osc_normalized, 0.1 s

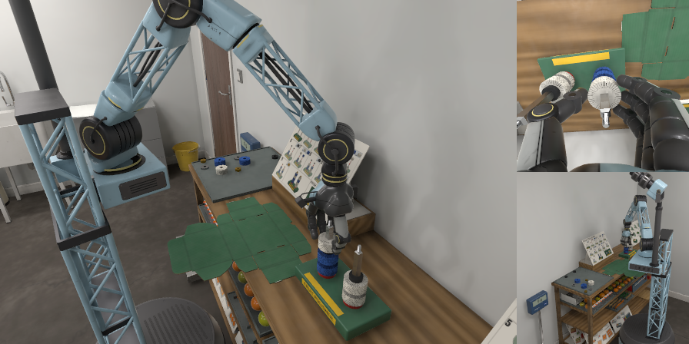R 450 -563 170, 0 1 -100, 33 94 1, 55, tips 0 -38 176, 30 31 177, 0 41 179, -30 31 177. Base. Camera -86 -1053 740, 48 75 -45, 83 -56 -5

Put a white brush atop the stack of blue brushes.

[0.006, 0.001, 0.118, 0.001, 0.000, -0.014, 0.22, 0.000, -0.014, 0.000, 0.000, 0.017, 0.000, 0.000, 0.018, -0.001, 0.000, 0.017, 0.000, 0.000, 0.000, 0.000]
